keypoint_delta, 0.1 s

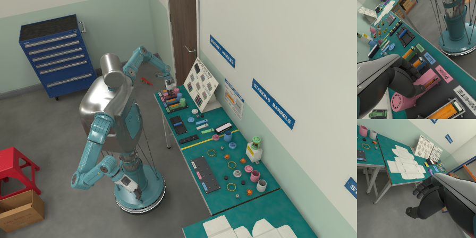R -316 1206 668, 1 100 0, 82 -1 -57, 38, tips 15 20 125, 21 73 125, 4 73 125. L -193 1472 1774, -7 98 18, -34 -20 92, 18, tips 15 -30 124, 21 -63 125, 5 -64 125. Base. Camera 1536, -5 71 70, 100 7 0

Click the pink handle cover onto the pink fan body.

R500500500496501503504501498t500499500 L500500500505503487495497513t504470488i499519493m500511495 B500500500
